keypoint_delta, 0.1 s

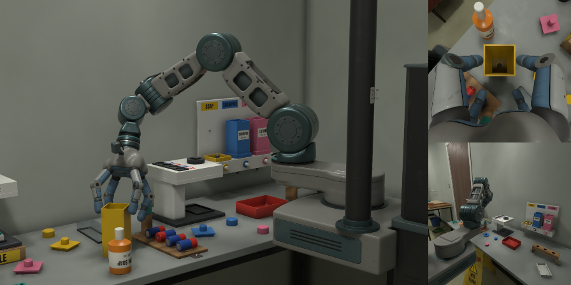R -233 431 1569, -7 88 -46, -60 33 73, 95, tips 0 -57 157, 57 0 157, 0 57 157, -58 0 157. Base. Camera 528, 0 16 99, 100 1 0

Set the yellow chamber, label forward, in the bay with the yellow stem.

R500504500486507516513492484t500512500i488500500m500488500r512500500
